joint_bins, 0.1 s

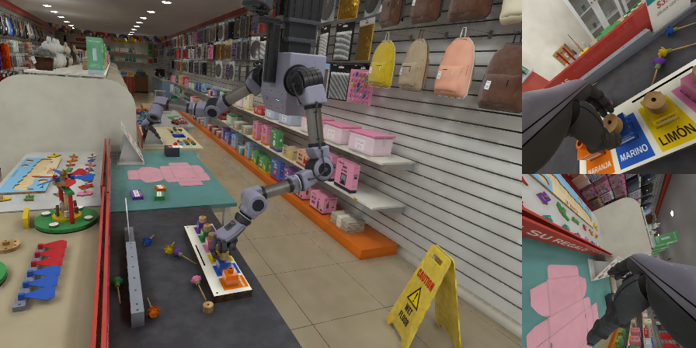R joints 39 38 50 158 69 -154, 541 -698 328, -35 -46 -82, 62 -77 16, 96, tips 15 -12 123, 26 105 124, 5 106 125, -16 106 122, -40 102 103. L joints -14 15 90 11 -41 7, 390 371 96, -1 -1 -100, -100 -8 1, 39, tips 15 -20 124, 23 -74 125, 5 -74 125, -11 -40 66, -27 -38 59. Torso joints 696. Base. Camera 735 1451 745, -38 -88 -28, -92 37 8

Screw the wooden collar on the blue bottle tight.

128 128 128 128 128 128 255 128 128 128 128 128 128 128 128 128 128 128 128 128 128 128 132 119 121 91 117 180 103 128 128 128 128 128 128 128 128 128 128 128 128 128 128 128 128 128 128 128
